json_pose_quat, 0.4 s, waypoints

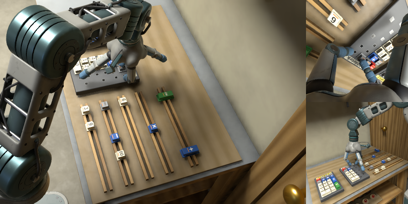R 471 341 58, -3 16 -99, -24 96 17, 28, tips 0 -24 157, 123 0 139, 0 23 155, -123 0 139. Camera 406 -337 865, 14 56 -82, 99 -10 10
{"arm": {"position": [0.471, 0.341, 0.058], "rotation": [0.006, 0.119, -0.989, -0.084], "gripper": 0.028, "thumb": [0.000, -0.024, 0.157], "index": [0.123, 0.000, 0.139], "middle": [0.000, 0.023, 0.155], "ring": [-0.123, 0.000, 0.139]}}

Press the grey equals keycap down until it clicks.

{"arm": {"position": [0.475, 0.329, 0.069], "rotation": [0.008, 0.116, -0.991, -0.069], "gripper": 0.031, "middle": [0.000, 0.025, 0.158]}}
